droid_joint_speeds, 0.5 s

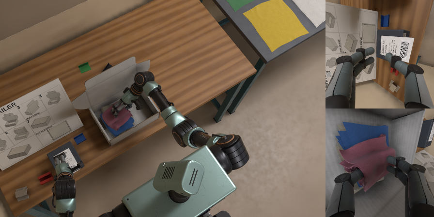R joints 31 -3 61 39 -95 -90, 562 -53 858, -7 67 -74, -3 74 67, 28, tips 0 -23 146, 12 22 146, -12 22 147. L joints -17 39 138 28 -72 26, 450 271 977, 64 -15 -76, -76 1 -65, 22, tips 0 21 145, 12 -19 147, -12 -19 146. Torso joints 761. Base. Camera -24 190 2476, 28 -25 -93, -55 -84 6

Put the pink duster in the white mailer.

[-0.11, 0.02, 0.18, 0.03, -0.06, 0.15, 0.78, 0.000, 0.000, 0.000, 0.000, 0.000, 0.000, 0.000, 0.000, 0.000, 0.00, 0.00, 0.00, 0.00, 0.00, 0.00, 0.82, 0.000, 0.000, 0.000, 0.000, 0.000, 0.000, 0.000, 0.000, 0.000, 0.000, 0.000, 0.000, 0.000]
